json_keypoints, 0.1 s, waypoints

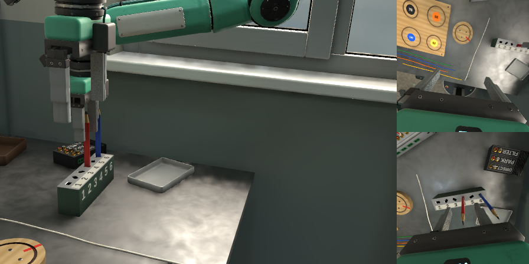R 703 -209 142, -1 0 -100, 0 -100 0, 56. L 593 55 283, 0 0 -100, 0 -100 0, 110. Camera 331 630 457, 15 -94 -32, -98 -18 6
{"right": {"points": [704.3, -208.7, 262.2, 703.3, -170.5, 142.3, 703.0, -246.6, 142.2]}, "left": {"points": [592.9, 54.5, 403.4, 592.7, -10.4, 283.4, 592.7, 119.6, 283.5]}}

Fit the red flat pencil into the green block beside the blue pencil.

{"right": {"points": [703.5, -209.4, 284.8, 703.3, -169.2, 164.9, 702.9, -248.8, 164.7]}, "left": {"points": [592.9, 55.0, 403.4, 592.8, -9.9, 283.3, 592.7, 120.1, 283.4]}}
